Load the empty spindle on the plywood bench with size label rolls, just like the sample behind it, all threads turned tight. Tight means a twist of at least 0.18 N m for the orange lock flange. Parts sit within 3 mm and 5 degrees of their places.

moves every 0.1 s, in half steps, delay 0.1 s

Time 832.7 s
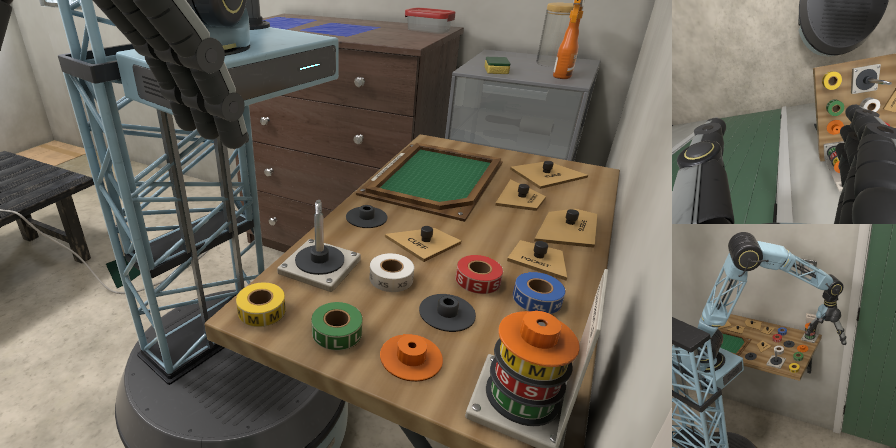C531 R461531330500600499566501575153t500408676i530590678m500590678r470590678e433404426

hold
Rt500503500i500497500m500497500r500497500
R500502500502500500500t500507500i500493500m500493500r500493500
R502506502t500510500i500490500m500490500r500490500
R506514503t500510499i500490499m500490499r500490499
R515522510t500509499i500490499m500490499r500490499
R525530519t500508500i500490500m500490500r500490500
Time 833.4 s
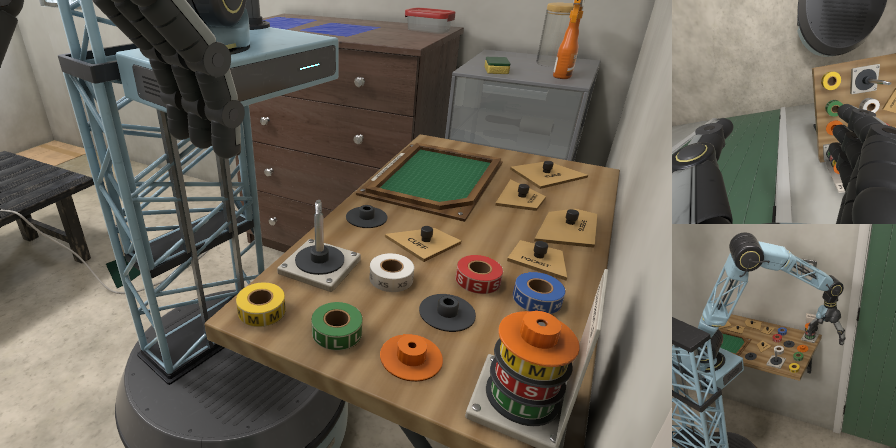C531 R461533330500600500566500575136t500419676i530578678m500578678r470578678e432404425

R538538525t500507500i500489500m500489500r500489500
R549542532500498500500t500507500i500489500m500489500r500489500
R553544535500496500500t500507500i500489500m500489500r500489500
R553544535500496500500t500507499i500489500m500489500r500489500
R553544535500496500500t500508499i500489500m500489500r500489500
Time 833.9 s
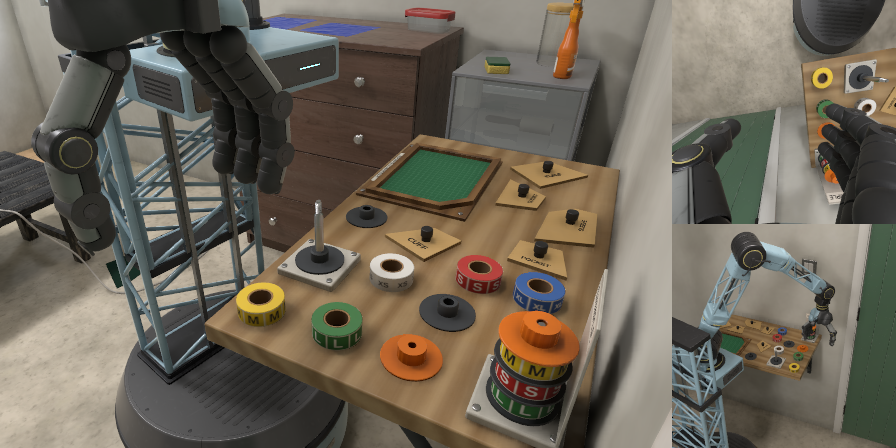C531 R472543338500600500565500576109t500429676i530562678m500562678r470562678e436405423

R553544535500496500500t500509500i500488500m500488500r500488500
R553544535500496500500t500510500i500488500m500488500r500488500
R551546535t500510500i500495500m500495500r500495500
R551548535500496500500t500510500i500495500m500495500r500495500
R549550534t500510500i500496500m500496500r500496500
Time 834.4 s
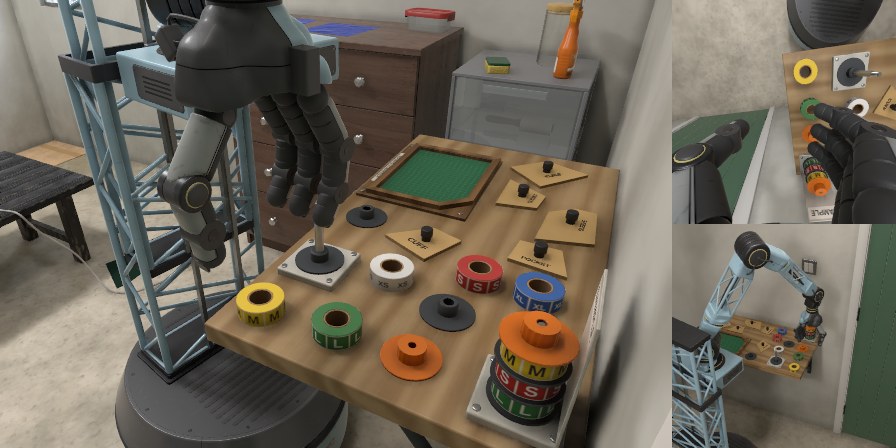C531 R486556347500600500563500578082t500442676i530547678m500547678r470547678e442407419

R549552532500496500500t500510500
R544556528500496498500t500502500i500498500m500498500r500498500
R540558527500496498500t500509499i500494499m500494499r500494499
R536562525500496500500t500502500i500499500m500499500r500499500
R531562520t500502500
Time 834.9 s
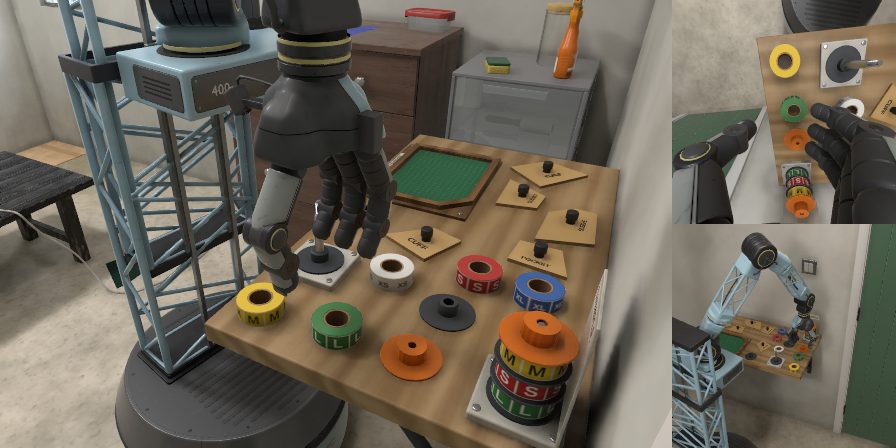C531 R498570355500600500560500580066t500452676i530541678m500541678r470541678e449411411

R522558515t500501500i500503500m500503500r500503500
R513548510i500502500m500502500r500502500
R505538505
R502526502
R500516500
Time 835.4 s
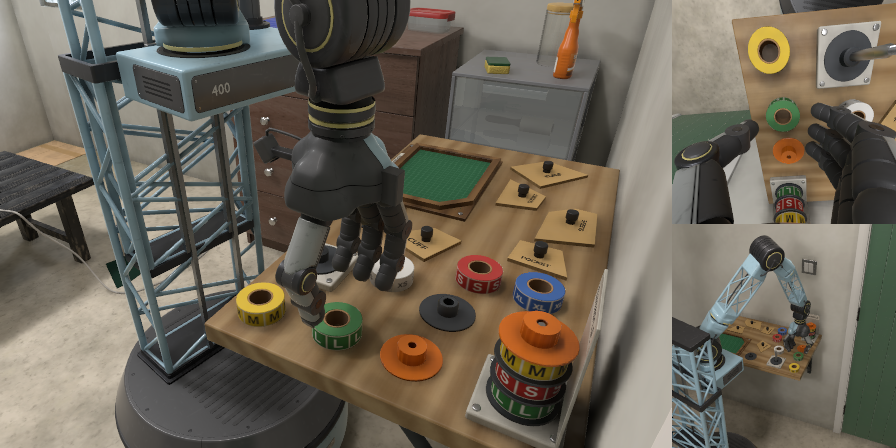C531 R502583358500600500559500580067t500453676i530543678m500543678r470543678e456418403

R500508500
R500506500
hold
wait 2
R498502502
R496508501
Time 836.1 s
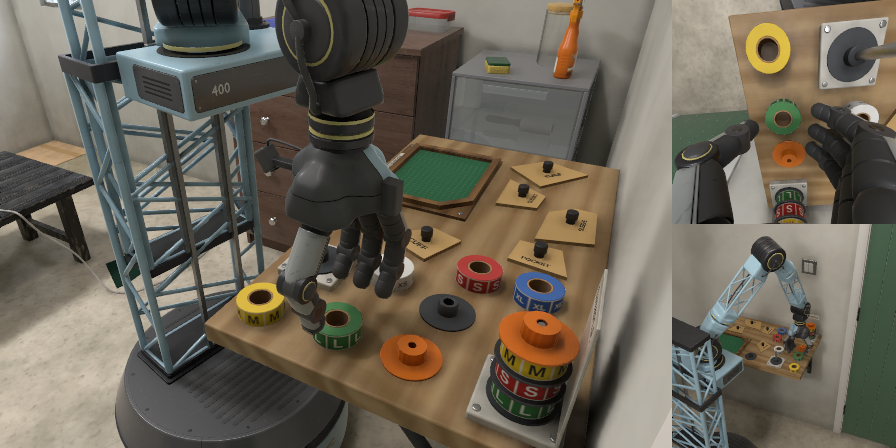C531 R502585358500600500559500581067t500454676i530543678m500543678r470543678e457419402

R496520501
R496532501
R498532500
R500524500
R500514500
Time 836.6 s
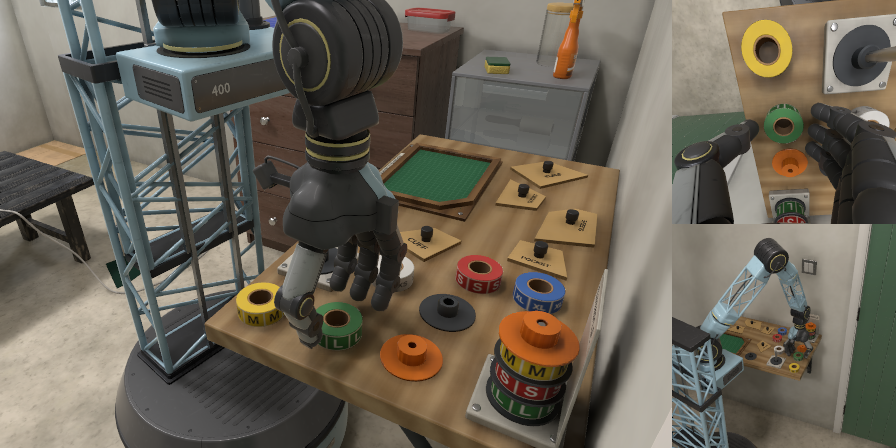C531 R501590358500600500559500581067t500454676i530543678m500543678r470543678e459422398

R500508500
hold
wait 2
Rt500503500i500497500m500497500r500497500
Rt500505500i500495500m500495500r500495500
hold
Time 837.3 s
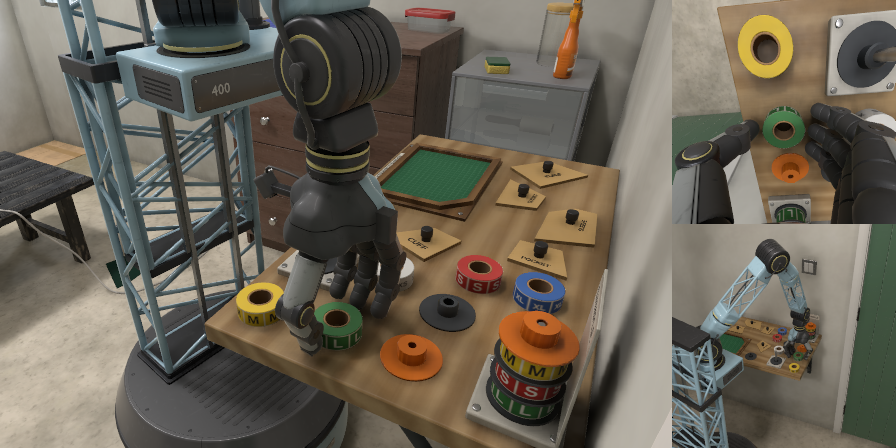C531 R501593358500600500559500581065t500455676i530542678m500542678r470542678e460423397

R500500500500498500500t500505500i500495500m500495500r500495500
Rt500505500i500495500m500495500r500495500
Rt500505500
Rt500503500i500499500m500499500r500499500
R500498500t500506499i500499500m500497500r500499500
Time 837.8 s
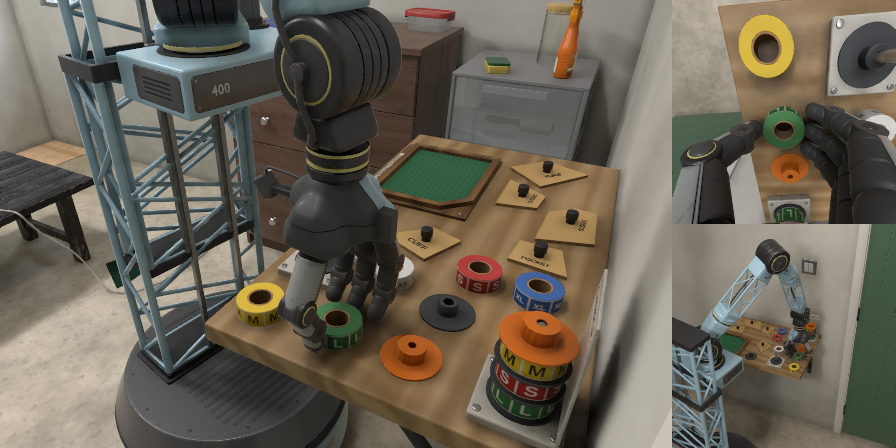C531 R501593358500600500559500581055t500460676i530536678m500538678r470536678e460423397

R500496500t500510498i500497499m500494499r500497499
R500490500
R498474500t500509498i500495499m500490498r500495499
R499452504t500507499i500497500m500491499r500497500
R496426519t500505499m500492499
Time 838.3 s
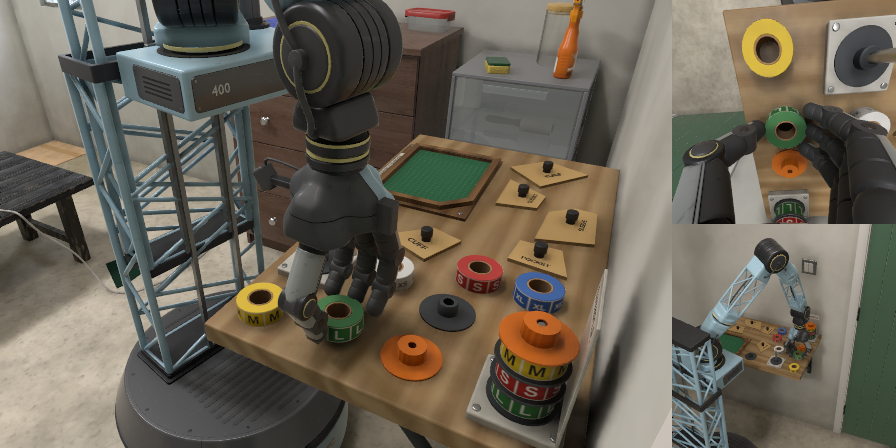C531 R501589358500600500559500581053t500463675i530532677m500539678r470532677e459422398

R495410537t500504500i500500501r500500501
R490408558t500502500i500502501m500493499r500502501
R488416574t500501500m500494499
R484428587t500501500i500502500r500502500
R484442593502502500500t500501500i500502500m500495499r500502500
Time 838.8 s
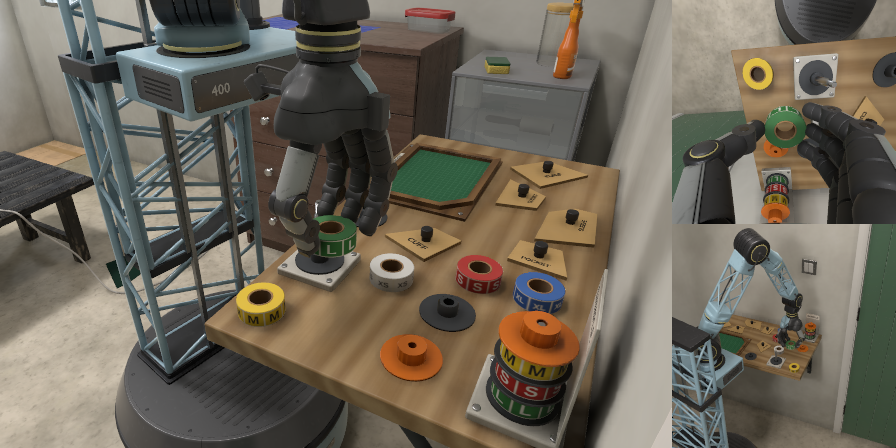C531 R499567371500600499558501581054t500462676i530532678m500539679r470532678e451407419

R484462591t500501500
R486482579
R489504552m500495499
R494516527t500503499m500494499
R499516508
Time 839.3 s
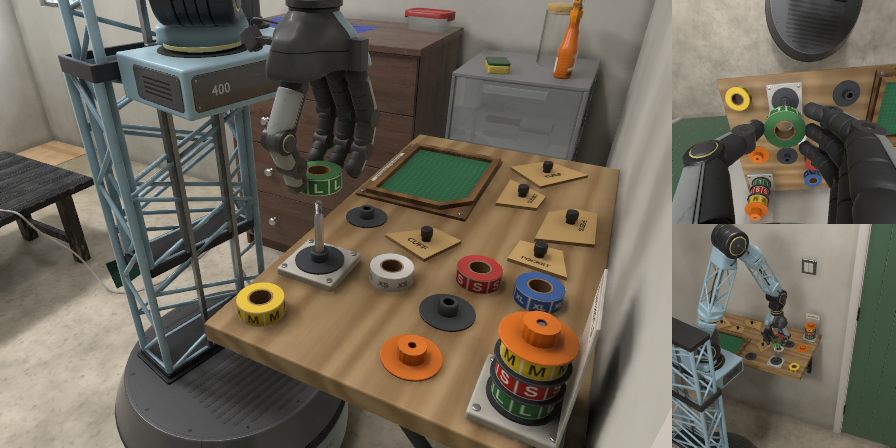C531 R495561390500600499559500580054t500461676i530534678m500538678r470534678e449398439

R501510504i500499500r500499500
Rt500504499m500494499
hold
hold
R500500500
R500504498
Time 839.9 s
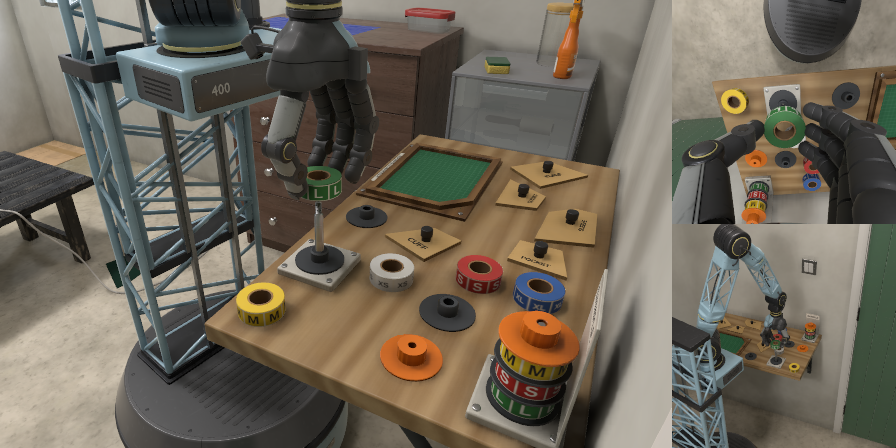C531 R495563391500600500559500580054t500462676i530533678m500538678r470533678e449399438

R500514498
R500526498
R498546498t500503500
R498564500
R500574500
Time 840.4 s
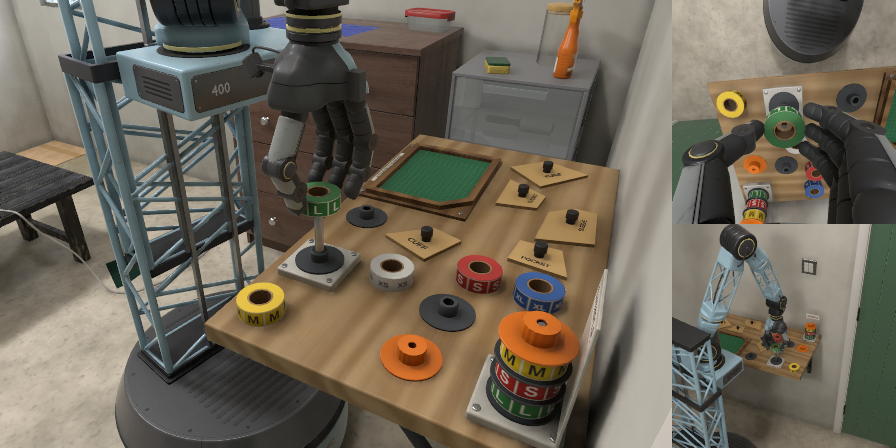C531 R495571390500600501559500580054t500461676i530533678m500538678r470533678e451401432

R500574500498500500500m500495499
R500560500
R500544500i500501500r500501500
R498532500t500503499
R498526500
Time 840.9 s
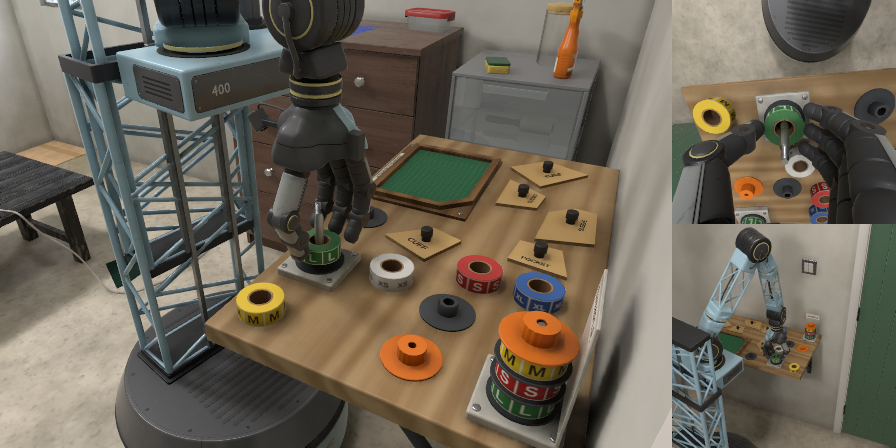C531 R495586390500600500559500580050t500462676i530533678m500536678r470533678e460409417

R500518500t500500499i500501500m500499501r500501500
R500510500t500501500i500501500r500501500
Rt500502500m500496500
Rm500495499
Rt500503500m500494499
hold
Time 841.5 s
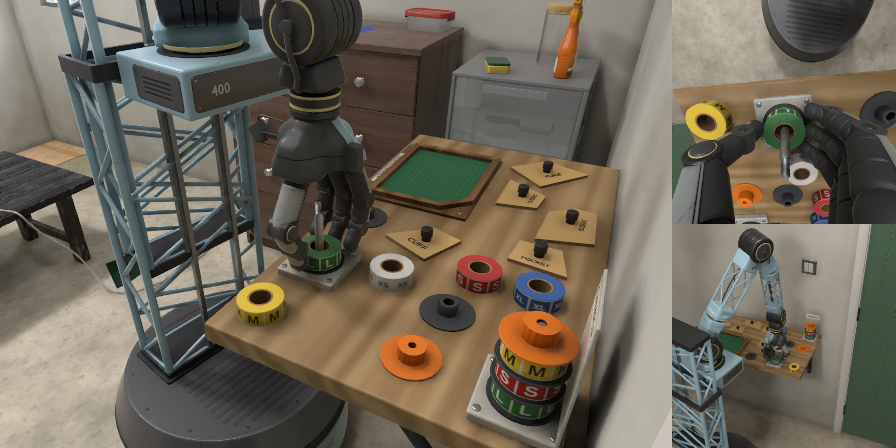C531 R495589390500600500559500580054t500461676i530535678m500538678r470535678e463412414

Rm500493499
Rt500504500
Rt500501500i500503500m500495499r500503500
Rt500497500i500507500m500499499r500507500
Rt500493500i500509500m500503499r500509500
R500498500t500492500m500504500
R500496498t500494500m500505500
R500492500t500497500
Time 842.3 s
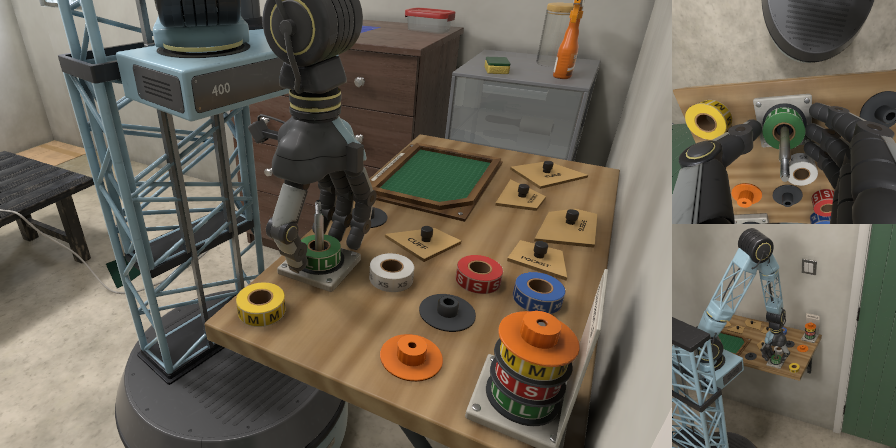C531 R495589390500600500559500580061t500456676i530542678m500540678r470542678e463412414

R502490500
R511476494
R524464487500498500500m500501500
R550460469500496500500
R576468453500494500500
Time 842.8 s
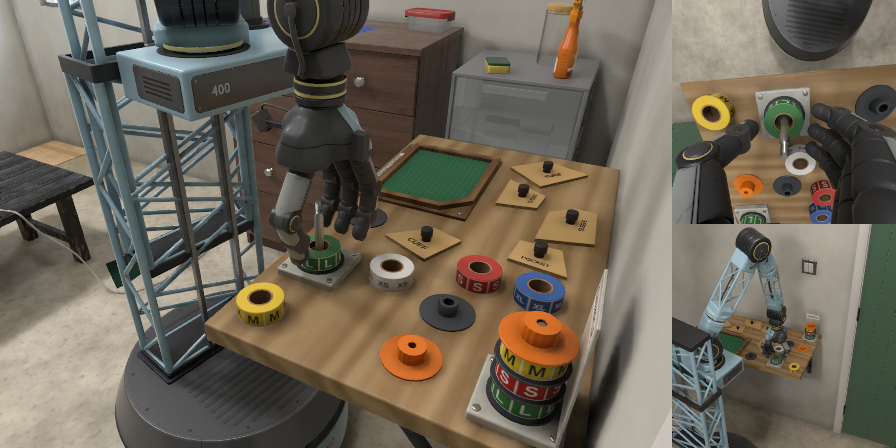C531 R497584389500600500559500581067t500454676i530544678m500543678r470544678e460409417

R591478443502494500500
R595486443502494500500
R595492445500494500500
R595498445498494500500
R586506450498494498500
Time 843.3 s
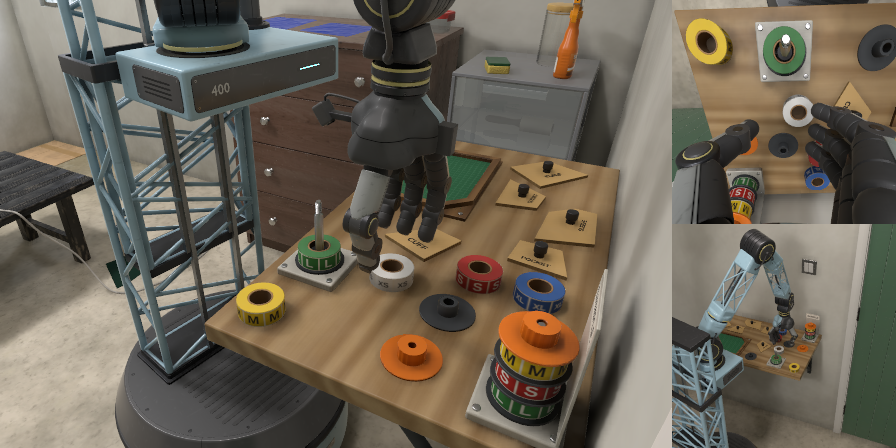C531 R519579376499600501555500584067t500454676i530544678m500544678r470544678e466414411

R571514456
R545522472500498498500
R524524485
R507516495
R502506498
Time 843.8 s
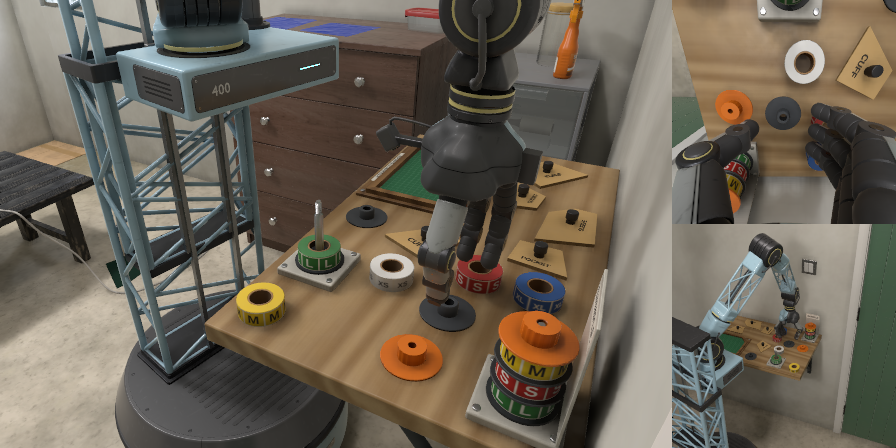C531 R535583367500600501552500585067t500454676i530544678m500544678r470544678e474422402

hold
hold
hold
R498504500t500504500i500497500m500497500r500497500
R498510500t500507500i500493500m500493500r500493500
R496526501t500510500i500490500m500490500r500490500
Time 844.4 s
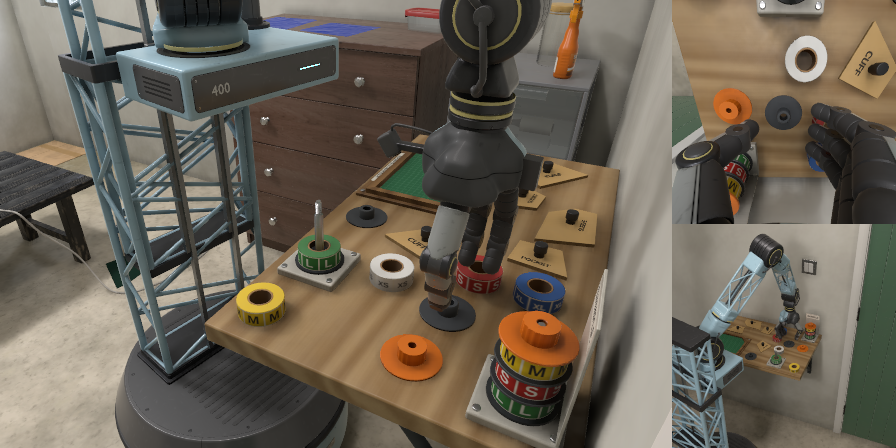C531 R535584366500600500552500585066t500454676i530543678m500544678r470543678e475423402

R496540501t500512500i500489500m500489500r500489500
R496542503t500508500i500493500m500493500r500493500
R500532500t500504499i500498500m500498500r500498500
R500518502t500502500i500499500m500499500r500499500
R500510500t500504500i500496500m500496500r500496500
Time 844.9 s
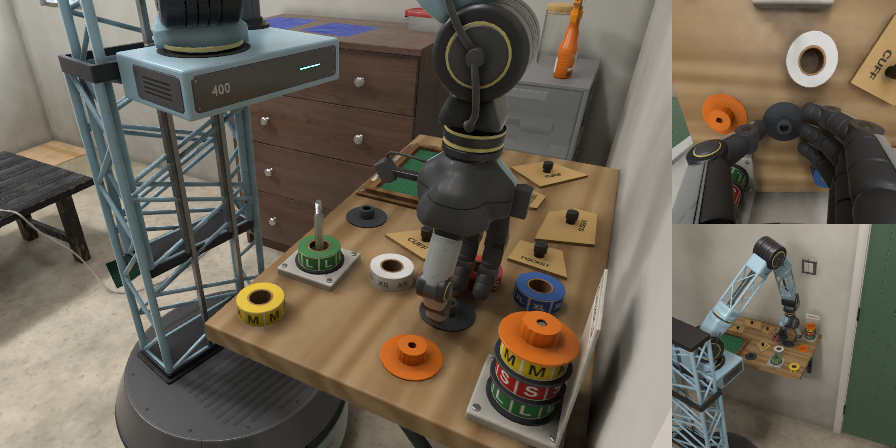C531 R535592367500600500552500585043t500466676i530532678m500532678r470532678e478427398

Rt500505500i500495500m500495500r500495500
Rt500502500i500499500m500499500r500499500
Rt500507498i500497499m500497499r500497499
Rt500501500i500500501m500499500r500500501
Rt500504499i500498500m500498500r500498500
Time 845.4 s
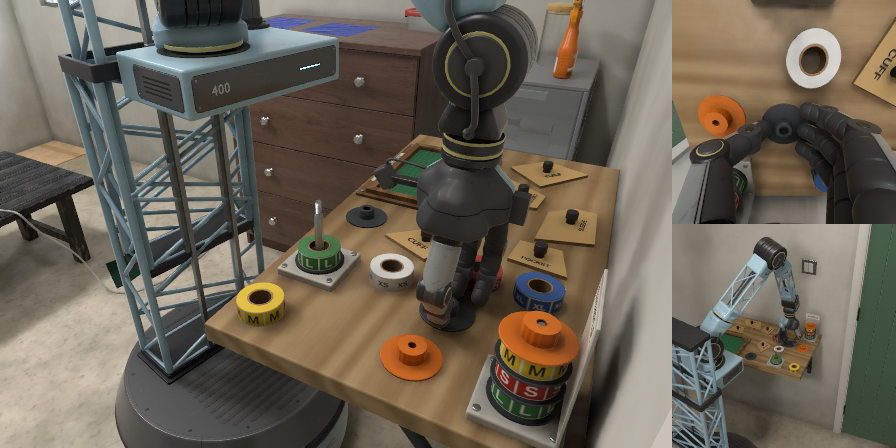C531 R535593367500600500552500585035t500470676i530528678m500528678r470528678e479428398

Rt500501501
Rt500504501i500495500m500495501r500495500
R500500500500502500500i500495500m500496500r500495500
Rt500505500i500495500m500495500r500495500
Rt500505500i500495500m500495500r500495500
Ri500495500m500495500r500495500
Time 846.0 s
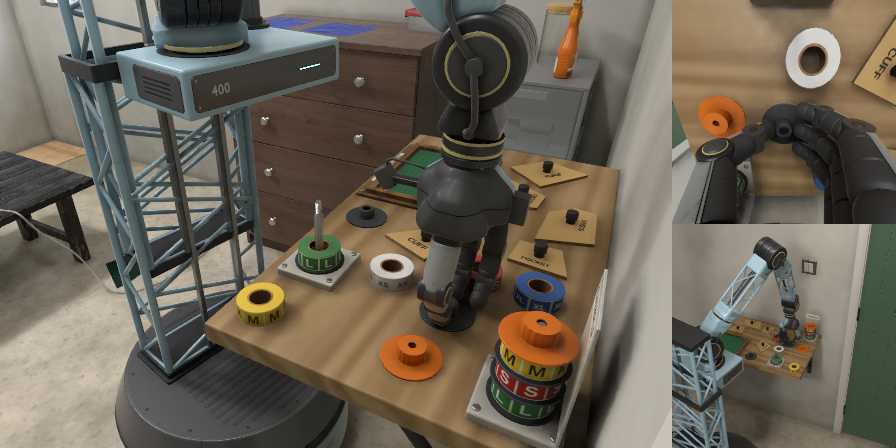C531 R535593367500600500553500585024t500476676i530523678m500523678r470523678e479428398

Rt500502499i500499500m500499500r500499500
Rt500506497i500499499m500497498r500499499
R500496500t500510495i500498498m500495497r500498498
R498492500m500494498
R496476503t500508497i500498499m500492498r500498499
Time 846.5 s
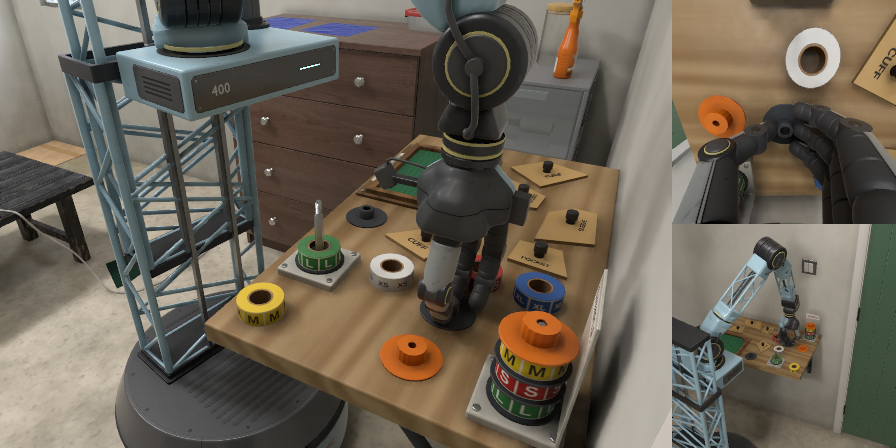C531 R535593367500600500553500585021t500479675i530519677m500523678r470519677e479428398

R491460505500502500500i500498500r500498500
R474440516m500490497
R452428531500504500500
R435426539500506500500t500507498
R428432546
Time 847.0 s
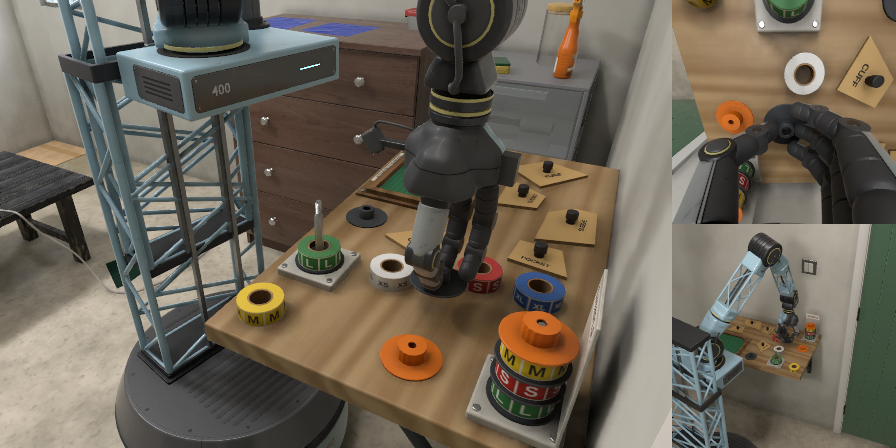C531 R529581370500600500554500584020t500481674i530516676m500524678r470516676e471419406

R422442547502504502500m500489497
R418446549502506502500i500499500r500499500
R416450552502506500500
R418456551502504500500
R424470547
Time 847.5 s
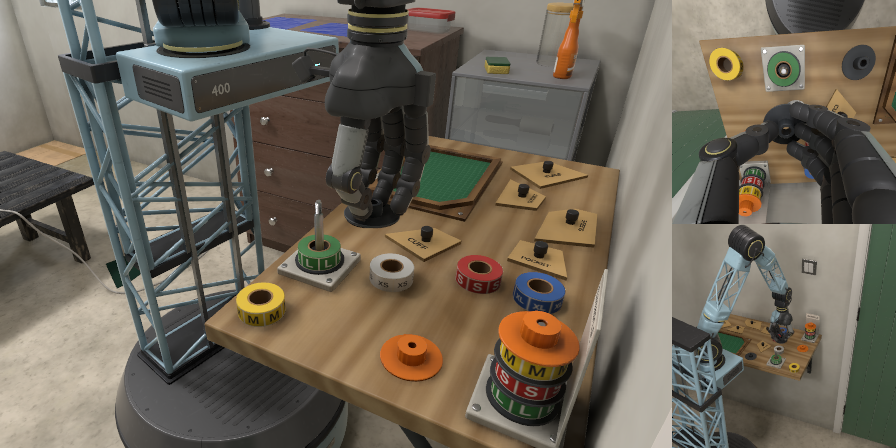C531 R509566382500600499558500581020t500481675i530515676m500524678r470515676e455404426

R436484537502502502500
R459500524
R480512513
R493514505
hold
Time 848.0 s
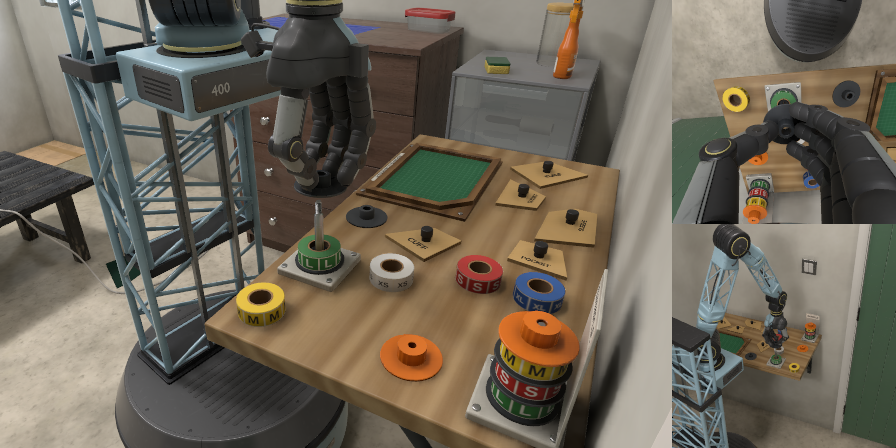C531 R495563390500600500559500580020t500481675i530515676m500524678r470515676e449399438

R500502500
hold
hold
hold
hold
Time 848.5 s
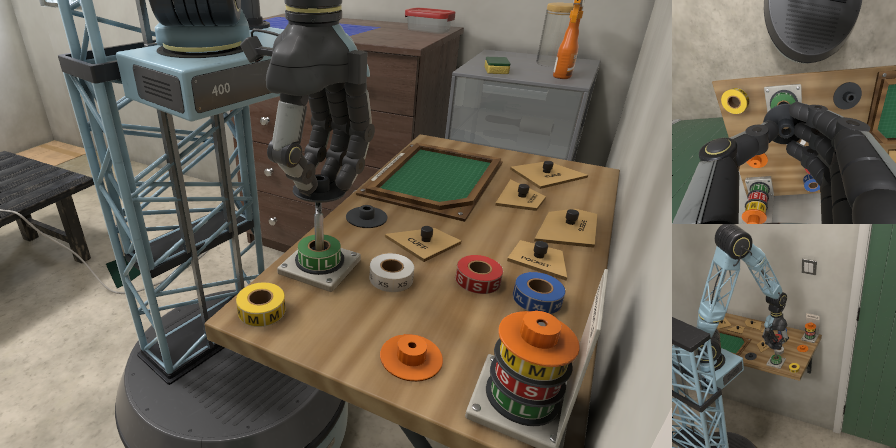C531 R495564390500600500559500581020t500481675i530515676m500524678r470515676e449399436

hold
R498504500
R498512500
R498522498t500507498m500488496
R500532498
R500540500
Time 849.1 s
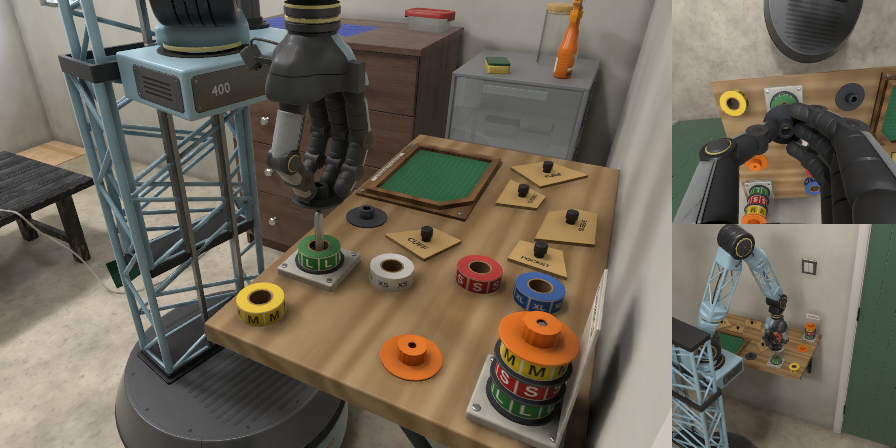C531 R494567390500600501559500580020t500481675i530515676m500524678r470515676e450400434

R500542500
R500542500498500500500
R500542500
R500542500
R500538500t500506498
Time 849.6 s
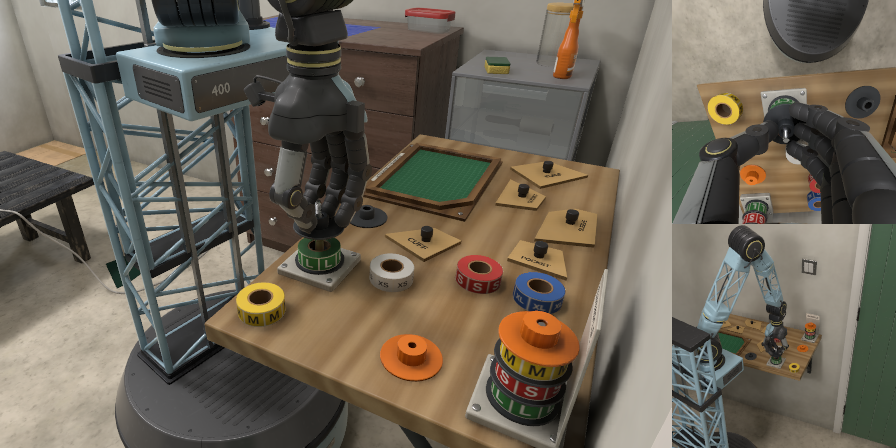C531 R495578390500600500559500580020t500480675i530515676m500523678r470515676e455405424

R498530500
R500518502
R498510502
R500504500
hold
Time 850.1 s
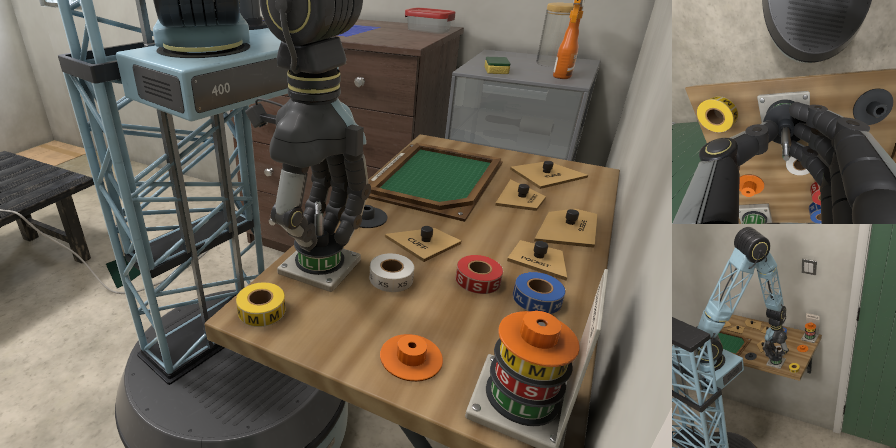C531 R494584390500600500559500580020t500480675i530515676m500523678r470515676e459409418

hold
hold
R500498500t500503499m500494498
Rt500501500m500499500
R500496500t500499500i500501500m500501500r500501500
R500496500
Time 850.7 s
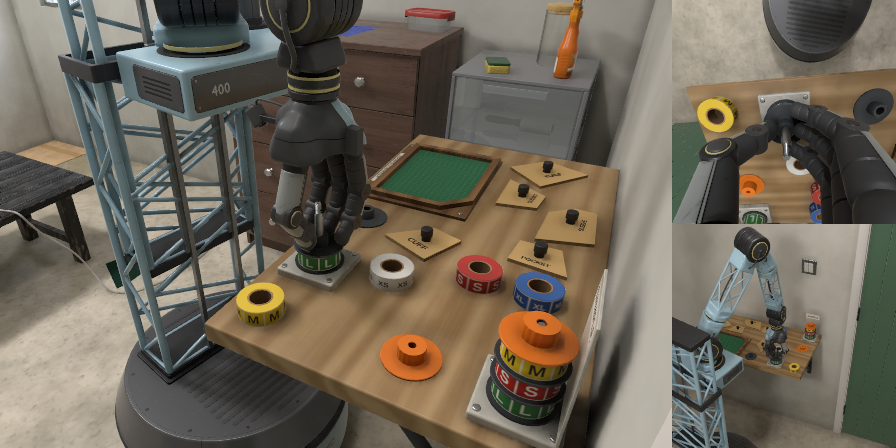C531 R494584390500600500559500580022t500479676i530515676m500524678r470515676e459409418

R500494500t500499500i500502500m500501500r500502500
R502490502t500499500i500502500r500502500
R510478501t500494499i500506500m500505499r500506500
R524468497t500490500i500511501m500508500r500511501
R555468491t500488500i500514501m500510500r500514501
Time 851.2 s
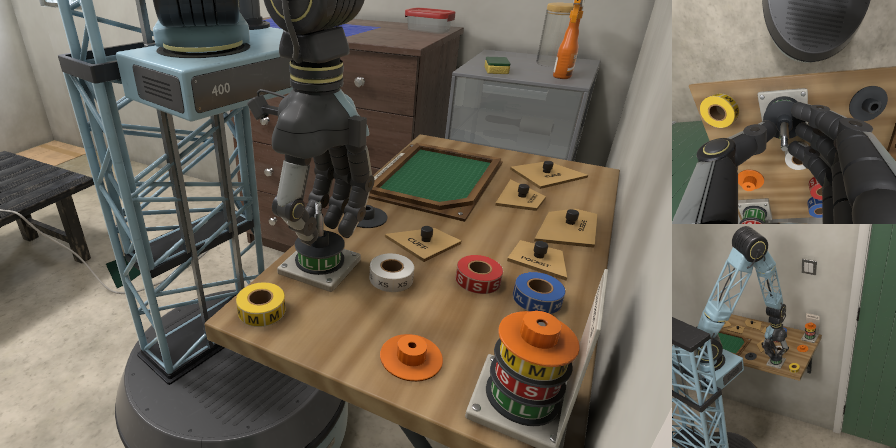C531 R497579390500600500559500580031t500474675i530521677m500529678r470521677e457406421

R585476486t500487500i500515501m500511500r500515501
R603486486t500487500i500514501m500512500r500514501
R607492486t500487501i500513501m500512500r500513501
R605498486t500491500m500507500
R605504486m500503500
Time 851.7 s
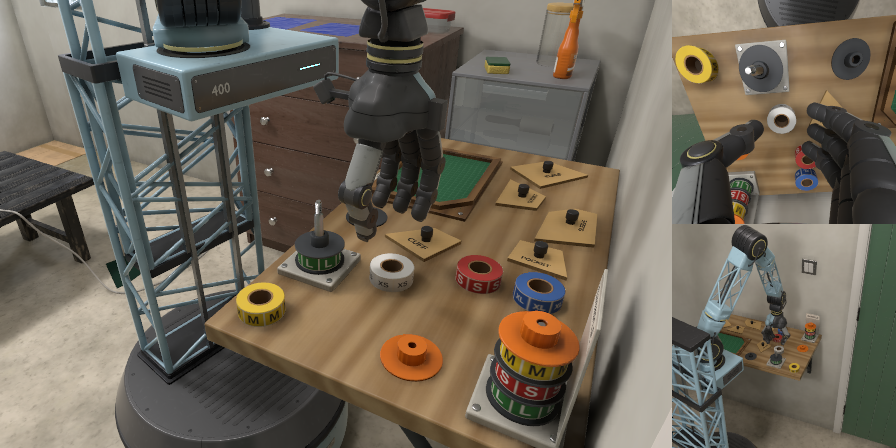C531 R519576387500600500559500580063t500458676i530540678m500544678r470540678e465409420

R605508486m500499500
R603510486
R591516488t500499500
R573522490m500499500
R548524494
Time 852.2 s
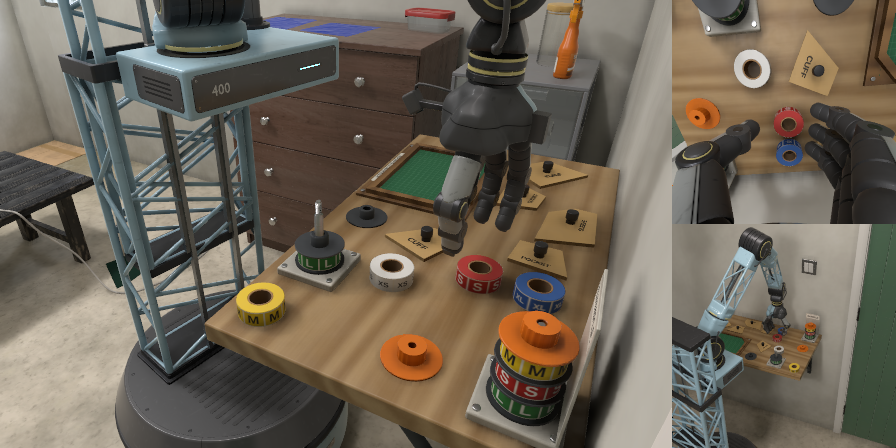C531 R544579384499600500559500580067t500455676i530543678m500544678r470543678e480417413

R524522497
R508514497
R500508498
hold
hold
